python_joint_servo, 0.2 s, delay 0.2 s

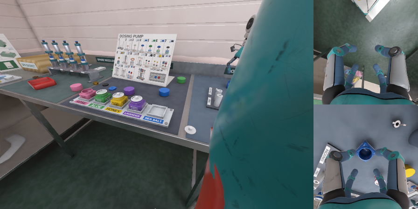R joints 48 115 -116 71 -30 47 -69, 100 -796 90, 0 -1 -100, -100 -6 0, 62, tips 0 -38 123, 38 0 123, 0 38 123, -38 0 123. L joints 74 64 -75 132 -96 82 -97, 334 218 137, 1 0 -100, -100 1 -1, 59, tips 0 36 123, 36 0 123, 0 -36 123, -36 0 123. Torso joints 482. Base. Head -54 34. Camera 127 -72 271, 48 -67 -57, -81 -58 0
right.servo_j([0.841, 2.013, -2.025, 1.235, -0.525, 0.825, -1.206])
right.gripper.move(0.062)
right.move_thumb(0.000, -0.038, 0.123)
right.move_index(0.038, 0.000, 0.123)
right.move_middle(0.000, 0.038, 0.123)
right.move_ring(-0.038, 0.000, 0.123)
left.servo_j([1.285, 1.125, -1.317, 2.305, -1.675, 1.431, -1.697])
left.gripper.move(0.059)
left.move_thumb(0.000, 0.036, 0.123)
left.move_index(0.036, 0.000, 0.123)
left.move_middle(0.000, -0.036, 0.123)
left.move_ring(-0.036, 0.000, 0.123)
torso.move(0.482)
base.move(0.000, 0.000, 0.000)
head.move(-0.950, 0.602)

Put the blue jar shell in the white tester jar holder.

right.servo_j([0.761, 1.869, -2.103, 1.179, -0.317, 0.714, -1.333])
right.move_thumb(0.000, -0.037, 0.123)
right.move_ring(-0.039, 0.000, 0.124)
left.gripper.move(0.060)
left.move_thumb(0.000, 0.037, 0.123)
left.move_middle(0.000, -0.037, 0.123)
